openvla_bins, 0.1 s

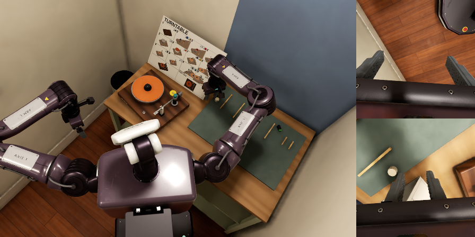R 174 -116 1415, -6 47 88, -94 27 -21, 37. L -445 29 1207, -6 47 88, 43 81 -40, 110. Base. Camera 1293, 6 -47 -88

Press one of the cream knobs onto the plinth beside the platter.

133 128 133 129 121 116 86 128 128 128 128 128 128 255 128 128 128
